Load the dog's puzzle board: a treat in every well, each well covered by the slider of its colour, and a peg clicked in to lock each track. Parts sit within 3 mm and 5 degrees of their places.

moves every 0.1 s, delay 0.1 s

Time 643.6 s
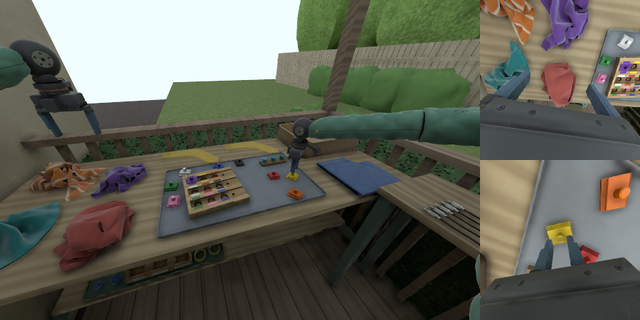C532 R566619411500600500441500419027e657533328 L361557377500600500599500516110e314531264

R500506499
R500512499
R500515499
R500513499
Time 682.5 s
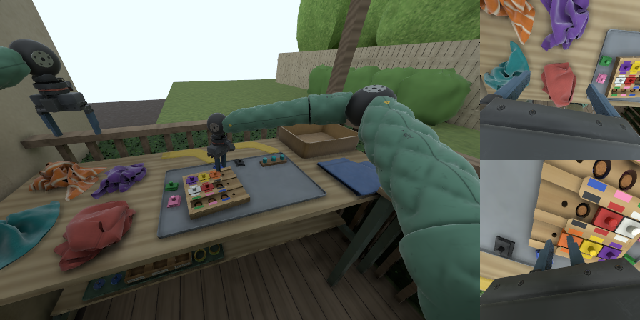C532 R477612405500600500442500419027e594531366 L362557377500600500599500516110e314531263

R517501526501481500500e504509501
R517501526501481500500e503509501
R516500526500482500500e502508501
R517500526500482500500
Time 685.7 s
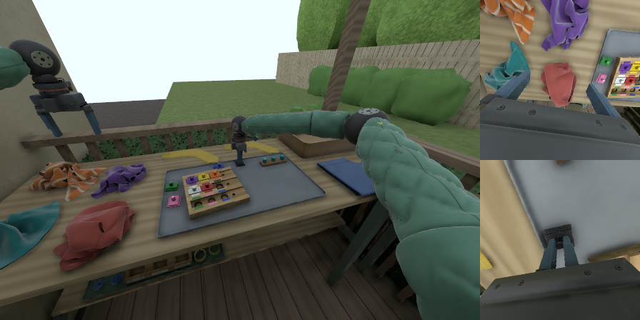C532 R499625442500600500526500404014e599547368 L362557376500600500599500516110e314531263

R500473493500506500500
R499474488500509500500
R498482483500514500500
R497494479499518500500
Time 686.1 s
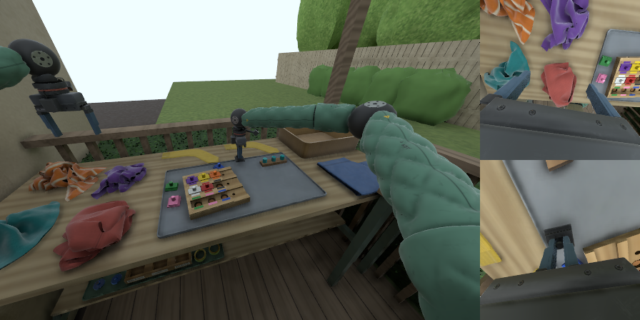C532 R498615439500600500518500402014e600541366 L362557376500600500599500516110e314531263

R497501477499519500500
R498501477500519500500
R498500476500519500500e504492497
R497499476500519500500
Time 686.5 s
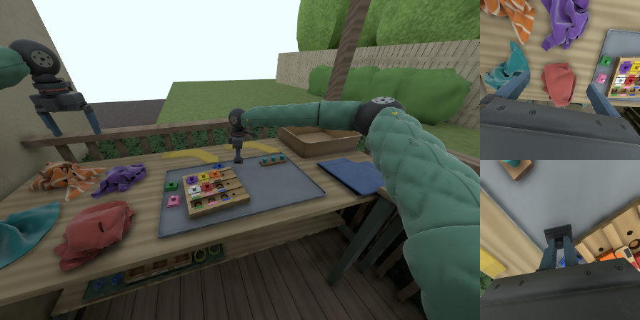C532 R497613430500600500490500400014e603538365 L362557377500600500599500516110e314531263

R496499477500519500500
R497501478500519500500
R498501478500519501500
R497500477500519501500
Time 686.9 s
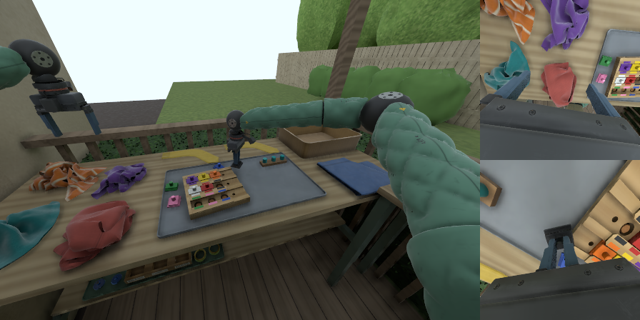C532 R495613421500600500465500406014e606535363 L361557377500600500599500516110e314531263

R497500477499519500500
R497500477499519500500
R497500477500519500500
R498500477500519500500e499494499
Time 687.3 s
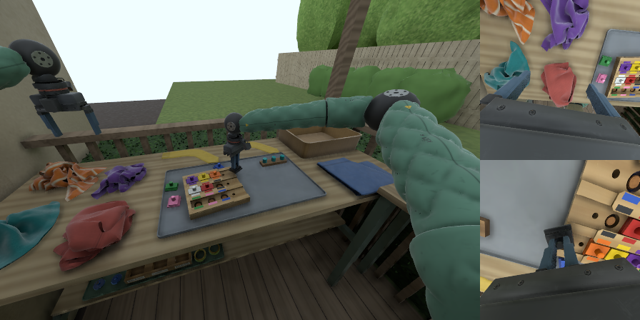C532 R493613410500600500436500423014e608533362 L361557377500600500599500516110e314531263

R498500477500519500500e498493499
R497500477500519500500e499494499
R497503478500518500500e498497500
R498504481500516500500e499498500
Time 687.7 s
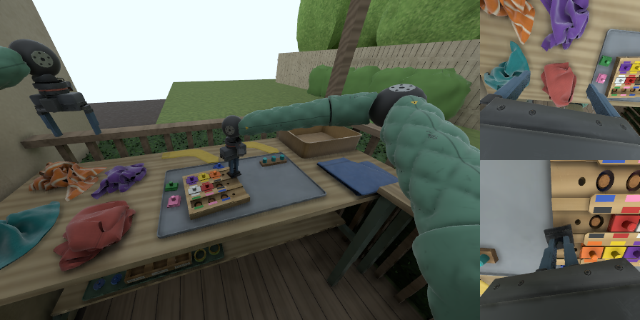C532 R492613400500600500417500445014e608529361 L361557377500600500599500516110e314531263

R499506486499512500500
R499507491499507500500
R500506496
hold
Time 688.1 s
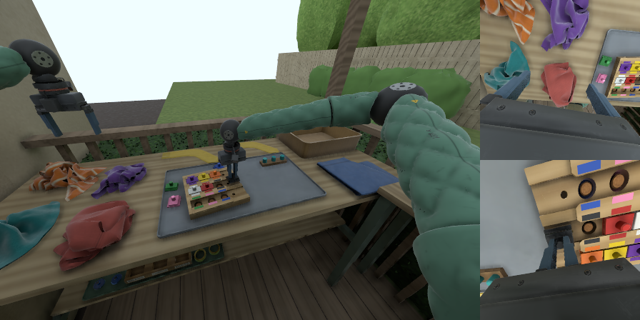C532 R491615394500600499408500461014e608529361 L362557377500600500599500516110e314531263

hold
R501500499
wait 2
R501504499501500501500
R501507499
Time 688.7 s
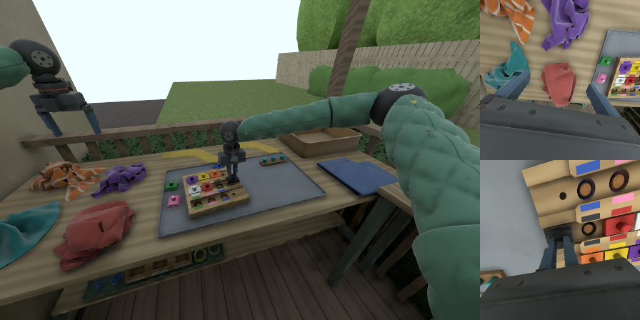C532 R491616394500600499408500461014e608529361 L362557377500600500599500516110e314531263

R501508499
R501508499
hold
hold
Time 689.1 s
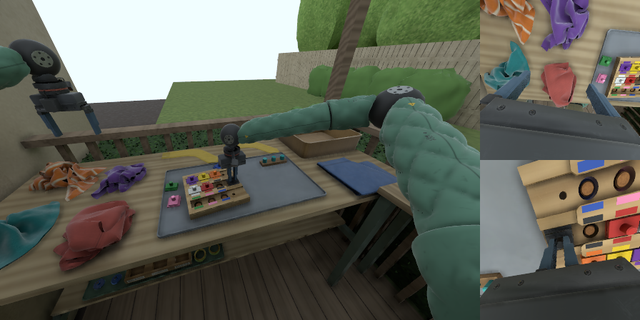C532 R491619394499600500408500461014e608531362 L362557377500600500599500516110e314531263

hold
R496501497500501500513
R489501494
R480500491
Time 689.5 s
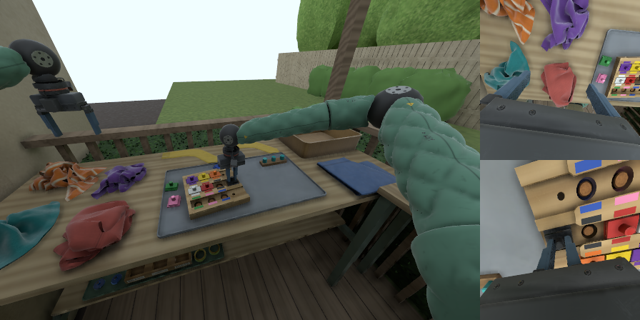C532 R489619393500600500407500462027e608531362 L361557377500600500599500516110e314531263

R475500489e475497508
R474500488
R477500489
R485500492
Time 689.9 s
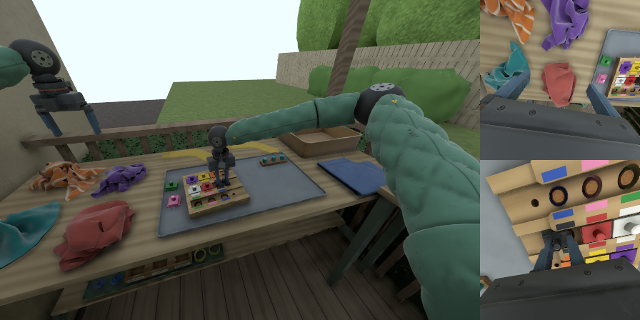C532 R478619389500600500407500462027e599529365 L362557377500600500599500516110e314531263

R492500495
R497500498
hold
R502500500
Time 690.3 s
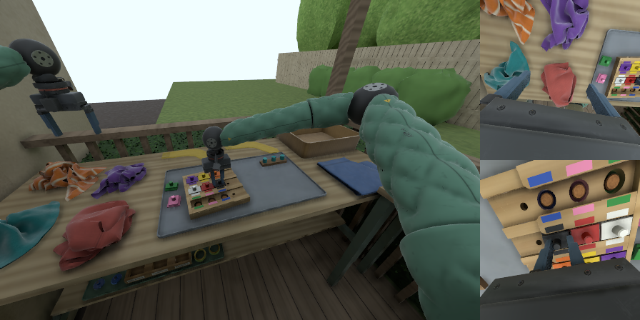C532 R475619387500600500407500462027e594529366 L362557377500600500599500516110e314531263

R505500501
hold
hold
hold
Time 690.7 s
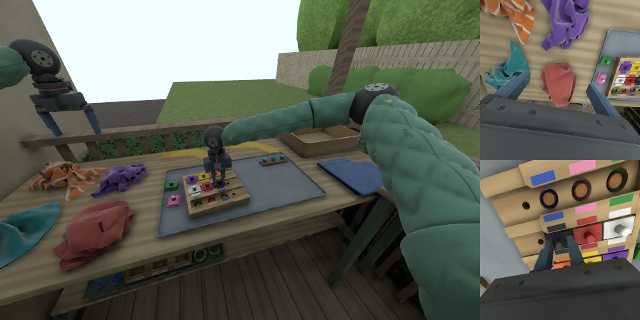C532 R476619388500600500407500462027e595530366 L362557377500600500599500516110e314531263

R501492499
R501485500
R501485500
R499490499
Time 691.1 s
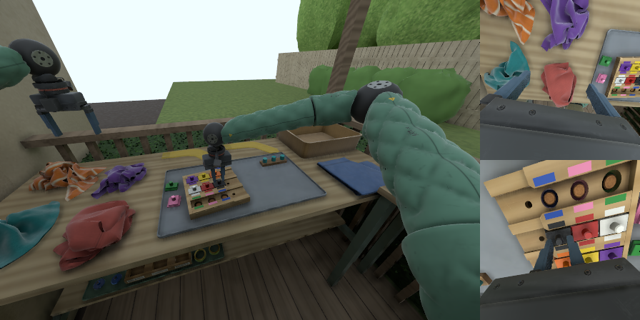C532 R476615388499600500407500462027e596528365 L362557377500600500599500516110e314531263

R492495499500501500500
R484499500500502500500
R474500501500503500500
R465500501500504500500e462498508
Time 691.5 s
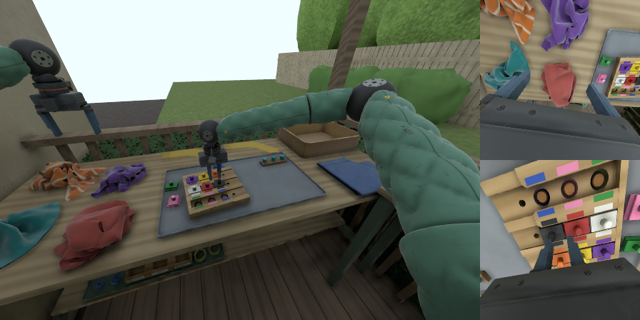C532 R472613388500600500407500464027e592527366 L362557377500600500599500516110e314531264

R457500502500505500500
R452500502501505500500
R448501502501506500500
R449501503500506501500
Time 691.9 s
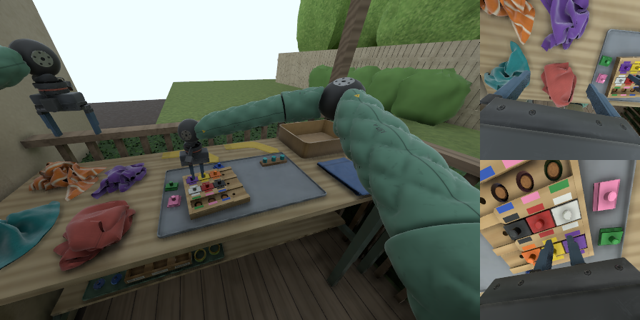C532 R450613389500600500404500471027e574526369 L362557377500600500599500516110e315531263

R451501503500506501500
R454501502501505500500
R460506501501504500500
R469512501500504501500e466509499
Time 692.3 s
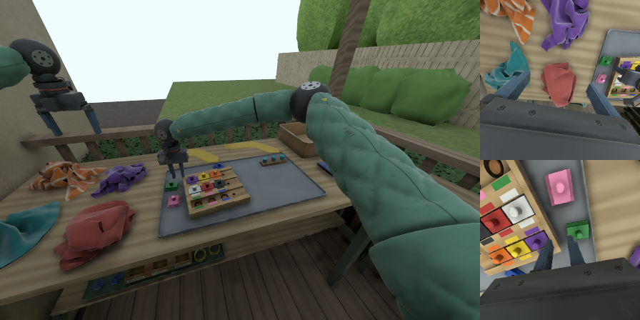C532 R429613391501600500402501479027e552529370 L362557377500600500599500516110e315531263

R480513501500503501500e476508499
R489509500e484509500
R496505500
hold
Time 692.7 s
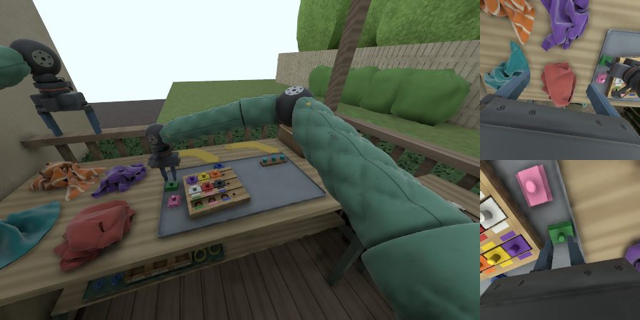C532 R421618391500600500401500483027e542532370 L362557377500600500599500516110e315531264

R501500499
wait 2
R500507499
R499513499500501500500
R500515499
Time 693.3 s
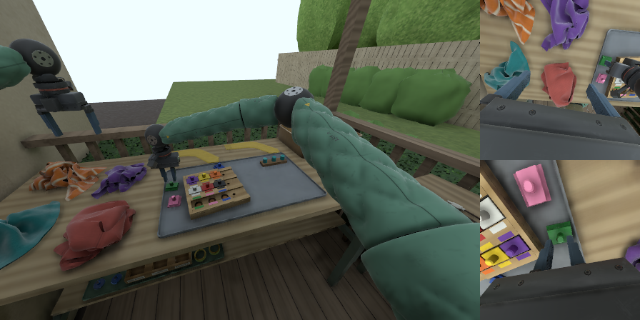C532 R420619391500600500401500483027e541533370 L362557377500600500599500516110e315531264

R501513499
hold
R501501499
R501500500500500500473
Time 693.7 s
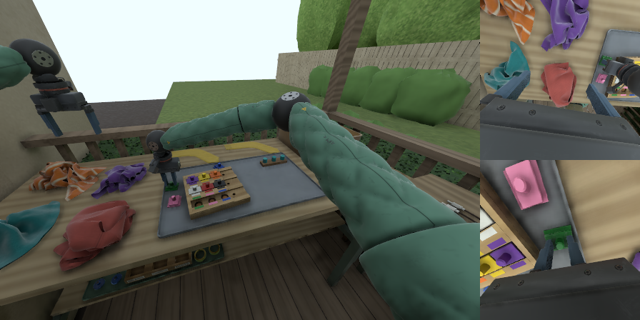C532 R420625391500600500401500484027e540536371 L362557377500600500599500516110e315531263

hold
hold
hold
hold
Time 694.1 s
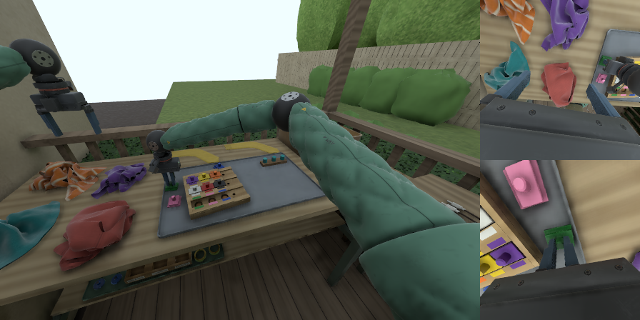C532 R420625391500600500401500484014e540536371 L362557377500600500599500516110e315531263

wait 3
R502491499
R504481498
R511471497500499500500
R519466496500498500500
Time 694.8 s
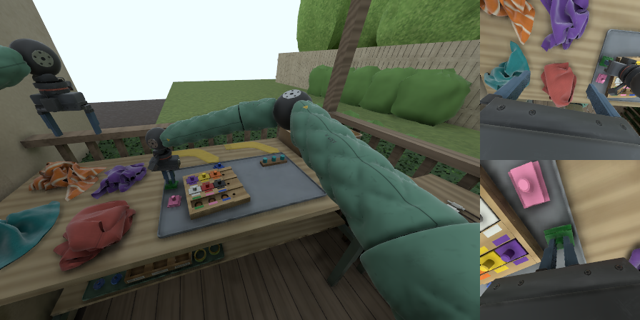C532 R421621391500600500401500484014e541534370 L362557377500600500599500516110e315531263

R528473494500498500500
R537485492500497500500
R545495491500496500500
R550499491500496500500e545496499
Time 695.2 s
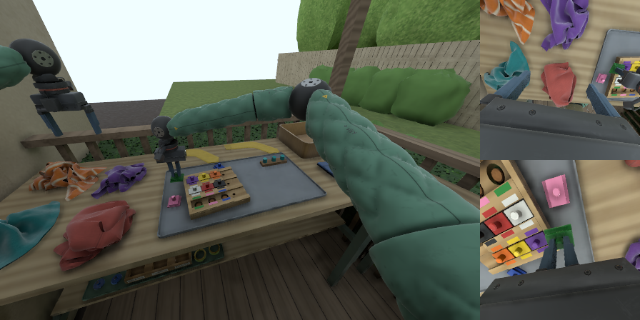C532 R432610389500600501402500480014e554527370 L362557377500600500599500516110e315531264

R553500490499496500500e547496497
R553500489499496500500e547497495
R553500490500496500500
R552501490500495499500
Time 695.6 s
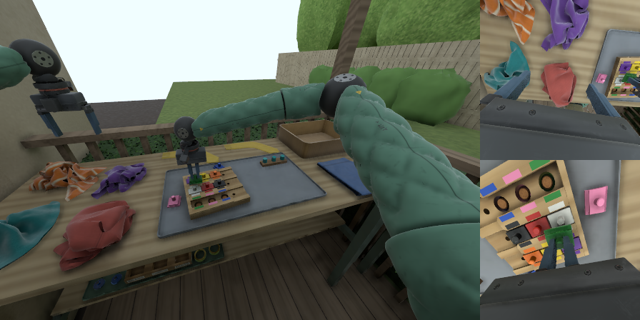C532 R454609385499600500403499474014e576524368 L362557377500600500599500516110e315531263

R552501490500495499500
R551501490499496500500
R551502490499496500500e547502486
R548504491500496500500e543501485
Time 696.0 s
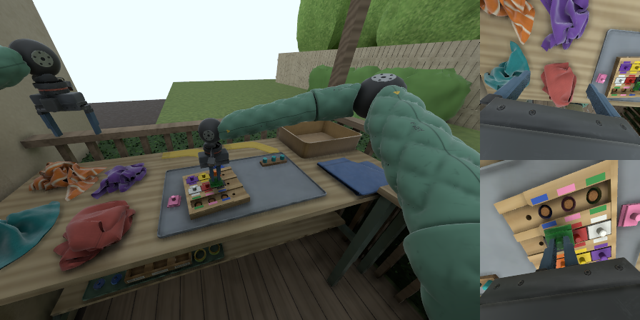C532 R477609381500600500405500467014e598524363 L362557377500600500599500516110e315531263

R541510492500497500500
R533516493500498499500
R522515496500498499500
R512510497
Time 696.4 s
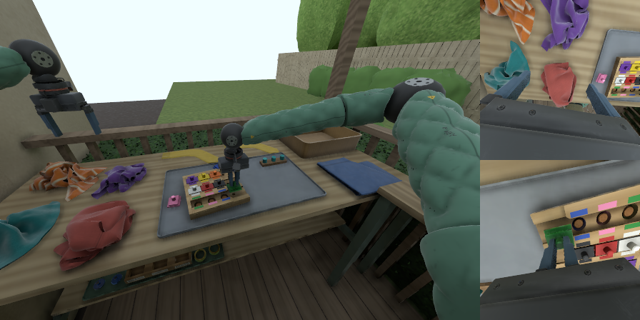C532 R494614377500600500407500463014e615526358 L361557377500600500599500516110e314531264

R507505498
hold
R501500500
hold
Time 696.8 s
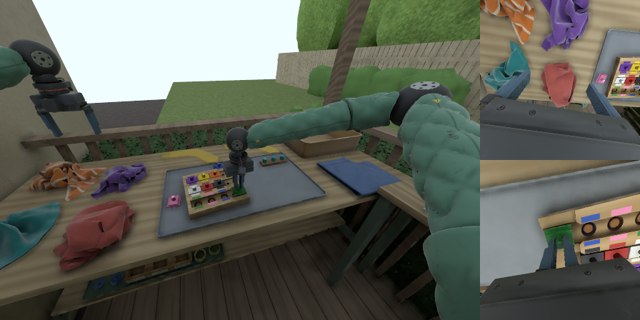C532 R498616377500600500408500462014e618528357 L361557377500600500599500516110e314531264

hold
hold
R501504499
R501507499
R501508500
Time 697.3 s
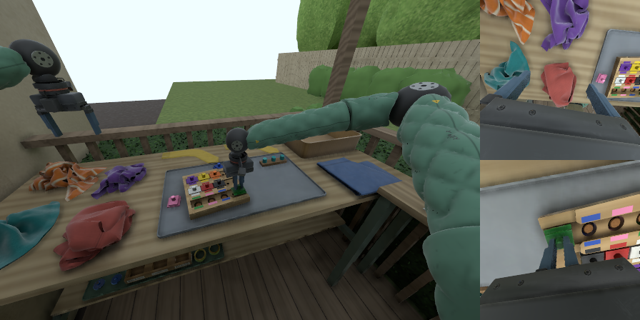C532 R498617377500600500408500462014e617528357 L361557377500600500599500516110e314531264

R501507500
R501505499500499501500
hold
R501501499500500500500
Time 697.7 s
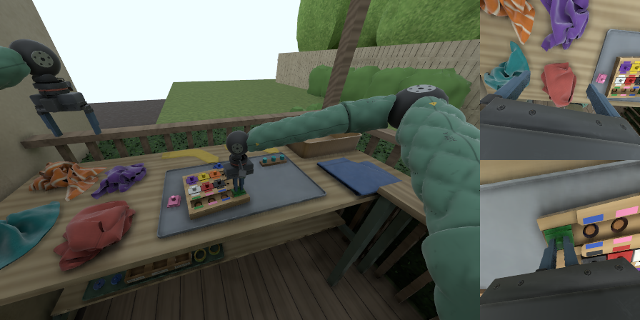C532 R498619377500600500408500461014e617530357 L361557377500600500599500516110e314531263

hold
hold
R495501497500500501513
R488501494
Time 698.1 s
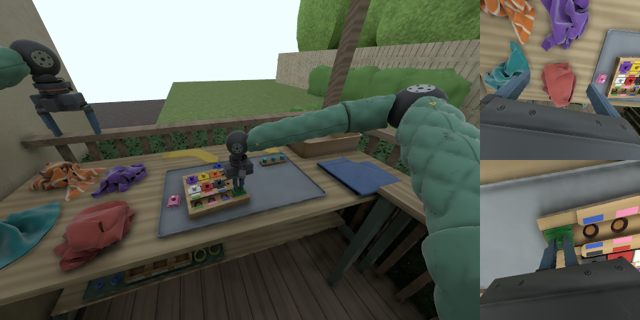C532 R497619377500600500408500461014e617530357 L361557377500600500599500516110e314531264

R478501490500500500500e477497510
R471501487e469495512
R467500485
R466500484
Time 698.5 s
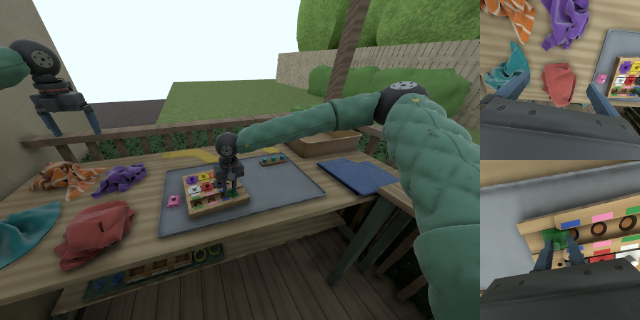C532 R489620373500600500408500461027e609528361 L361557377500600500599500516110e314531263

R467500485
R466500485
R466500484e463499510
R468501485e464498508
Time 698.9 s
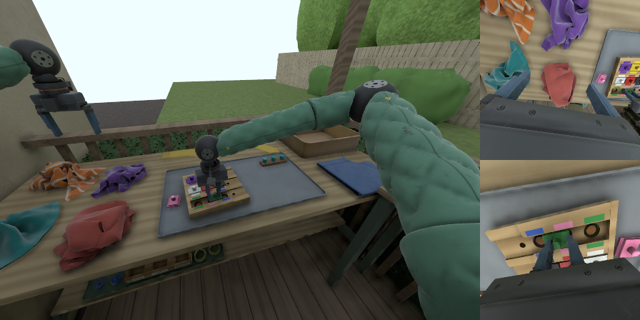C532 R473619367500600500408500461027e593528366 L362557377500600500599500516110e314531264

R470500486e467501507
R474500488e470501505
R482500492
R490501494
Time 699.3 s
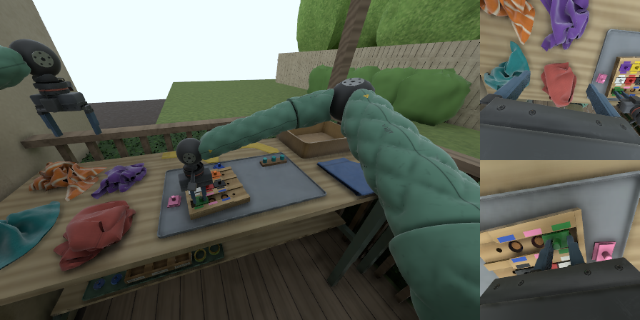C532 R460619361500600500408500461027e580527369 L362557377500600500599500516110e315531264

R496500497
hold
R503500500
R505501501
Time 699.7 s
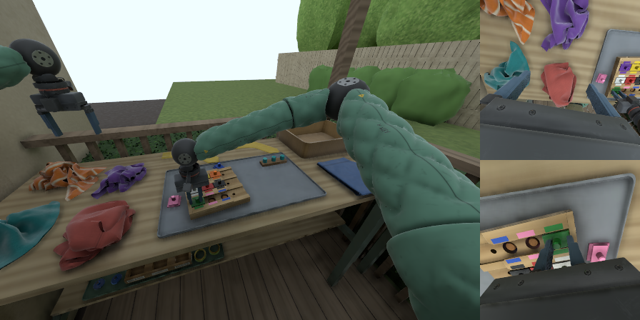C532 R457619360500600500408500461027e577526369 L362557377500600500599500516110e315531264

R504501501
hold
R501500499
hold
R501499499
R502492499
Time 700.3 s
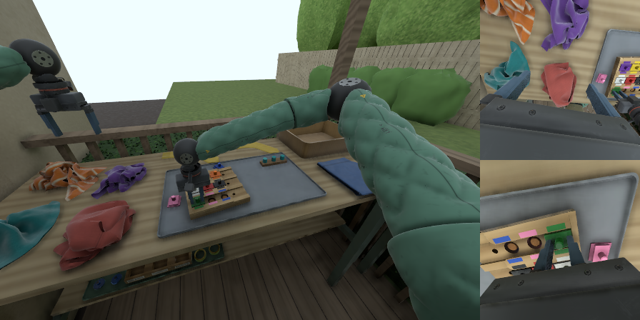C532 R458619360500600500408500461027e578527369 L362557377500600500599500516110e315531264

R501485499
R500485500500498500500
R498488501500496500500
R495493501500492500500
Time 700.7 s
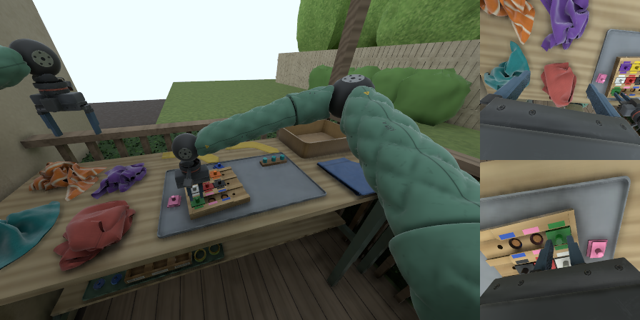C532 R458614360500600500408500460027e578524368 L362557377500600500599500516110e315531264

R493498502500488500500
R491501502500485500500
R489501503500483500500
R488501503500482500500
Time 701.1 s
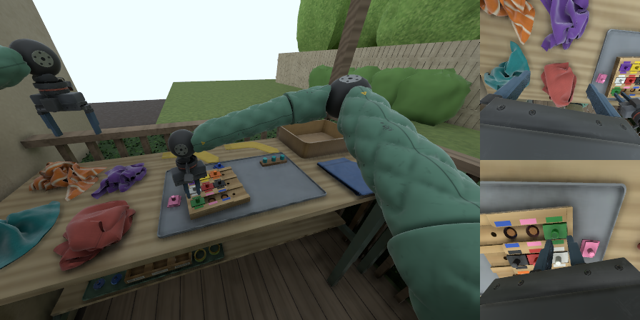C532 R454612361500600500416500446027e576525369 L362557377500600500599500516110e315531264

R489500503500482501500e488503502
R489500503501482501500e487503502
R489500503501482500500
R489501502500482500500
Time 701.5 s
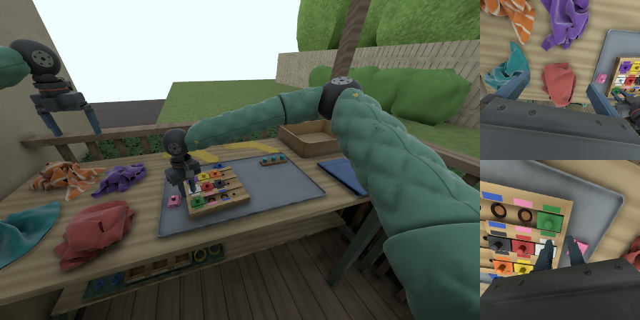C532 R449612363500600500434500425027e571526370 L362557377500600500599500516110e315531264

R489500503500483500500
R489500503500483500500
R489501503500482501500
R489501503500482501500
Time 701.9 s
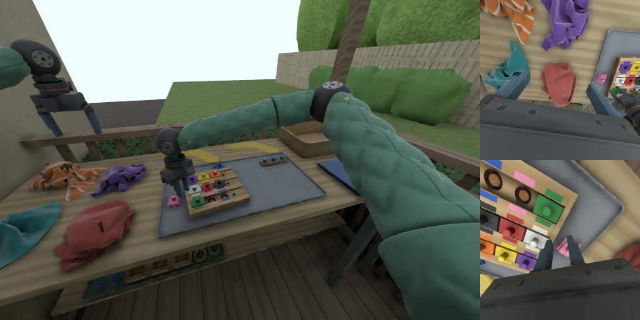C532 R444613365500600500457500410027e566529371 L362557377500600500599500516110e315531264

R489500503501482500500
R489499503501483500500
R489500503500482500500
R489502503500482500500
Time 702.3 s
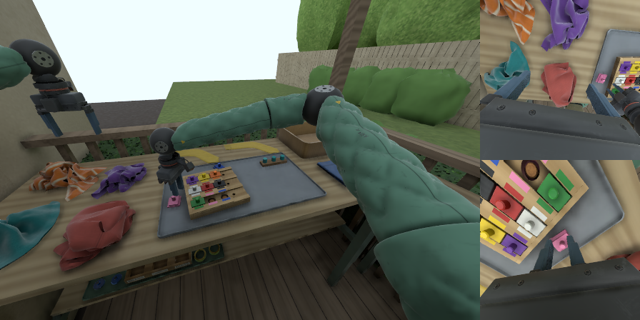C532 R438612366500600500483500401027e562532371 L362557377500600500599500516110e315531264

R489504503500483500500
R490508503500484501500e486507501
R491513503500486501500e487508501
R494513502501490500500e490512502
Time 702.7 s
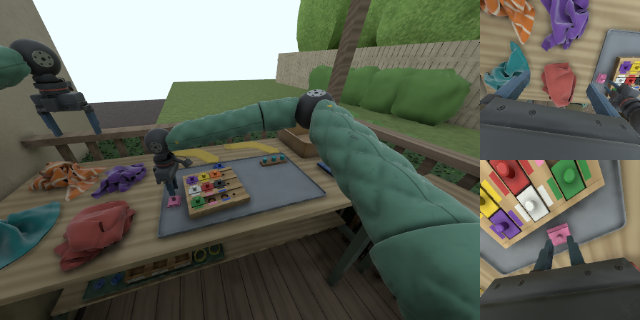C532 R433614368500600500510500400027e557534372 L362557377500600500599500516110e315531264

R497510500501494500500e494511502
Re496506501
R501502499
R501500499500500500500
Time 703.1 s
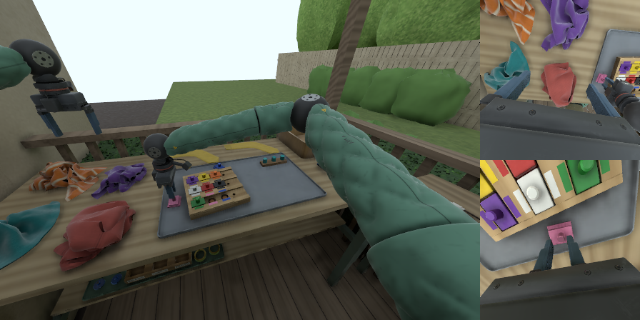C532 R431619369500600500520500402027e554538372 L362557377500600500599500516110e315531264

hold
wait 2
R501506498
R501513497
R501515498
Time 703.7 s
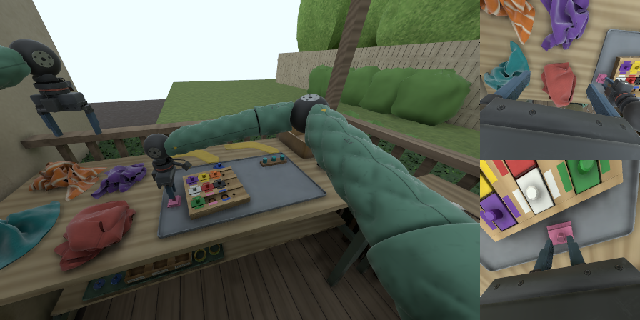C532 R431620368500600500520500402027e554538373 L362557377500600500599500516110e315531264

R501512499
R501508499
hold
hold
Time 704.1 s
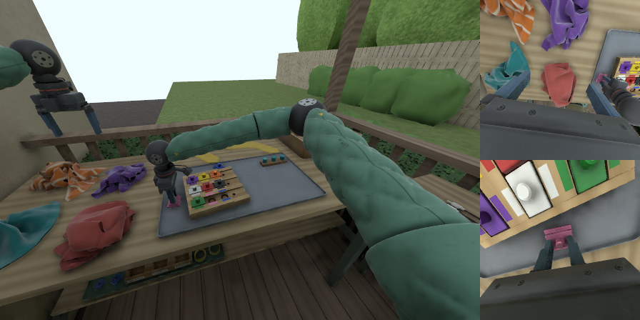C532 R431625368500600500520500402027e554541373 L362557377500600500599500516110e315531264

R500500499500500500473
hold
R501500499
hold
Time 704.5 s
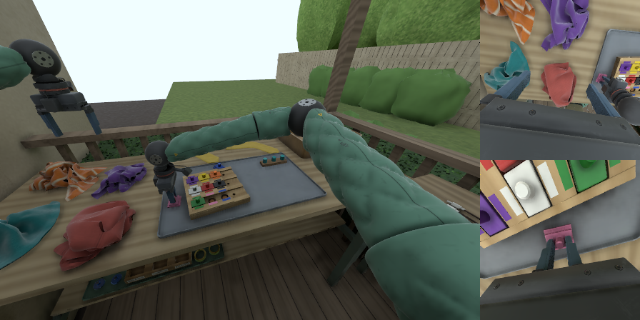C532 R431625368500600500520500402015e553541373 L362557377500600500599500516110e315531264

hold
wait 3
R502491500
R504480500500501501500
R510470500500505500500
